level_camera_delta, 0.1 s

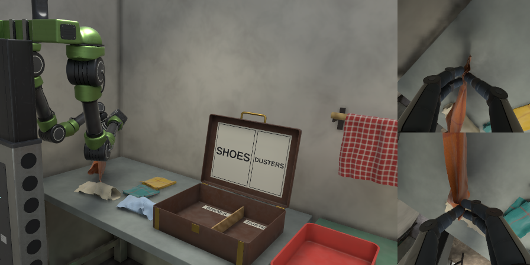R -510 585 1813, -12 99 -2, 98 12 16, 0, tips 0 -8 145, 12 4 147, -12 4 146. L -551 600 2053, -12 99 -3, 98 12 16, 0, tips 0 9 146, 12 -7 148, -12 -7 147. Base. Camera 1532, 1 23 97, 100 -5 0

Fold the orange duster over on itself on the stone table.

R500500500t500513494i500490495m500490496 L500500500t500485493i500513495m500510496 B500500500
